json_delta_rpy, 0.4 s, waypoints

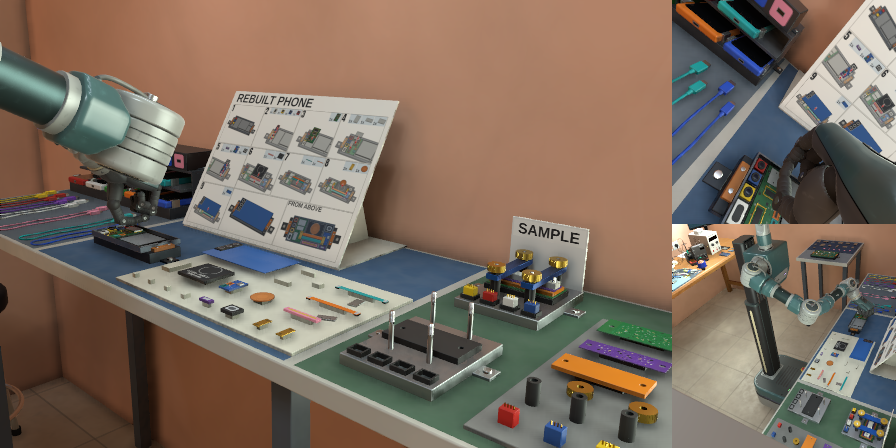R 550 167 29, 1 0 -100, 100 2 1, 0, tips 17 40 106, 19 50 107, 7 45 63, -10 42 56, -22 41 52. Base. Camera -48 -876 332, 72 65 -25, 68 -74 1

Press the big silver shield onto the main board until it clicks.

{"arm": {"position": {"x": -1.5, "y": -1.4, "z": -12.0}, "rotation": {"roll": 0.0, "pitch": -0.1, "yaw": -0.5}, "thumb": {"thumb_x": 0.0, "thumb_y": 1.1, "thumb_z": -0.8}, "index": {"index_x": 0.0, "index_y": -0.9, "index_z": -0.8}, "middle": {"middle_x": 0.0, "middle_y": 0.2, "middle_z": 1.9}, "ring": {"ring_x": -0.6, "ring_y": 0.3, "ring_z": 1.5}, "little": {"little_x": 0.7, "little_y": -0.2, "little_z": 1.0}}, "base": {"forward": -0.1, "left": -0.4, "turn_left": 0.0}}
